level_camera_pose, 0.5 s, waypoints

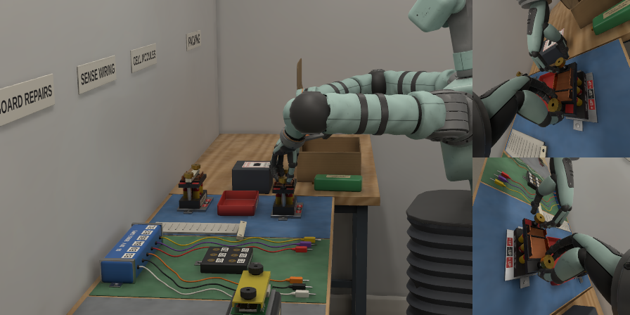R 129 485 2103, 1 100 1, -79 2 -62, 27, tips 13 21 104, 20 61 105, 5 60 105. L 116 483 1995, 0 100 -2, 54 -1 -84, 25, tips 12 -22 104, 20 -59 105, 5 -59 104. Base. Camera 588, 0 21 98, 100 2 0
R532621776501600501421502438027t500500500i500500500m500500500 L529621749500600498554499416025t500500500i500500500m500500500 B500500500

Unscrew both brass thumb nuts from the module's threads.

R532621775500600500406501534020t499502500i500496500m501498500 L528621749500600500457500410020t500498501i500503500m501502501
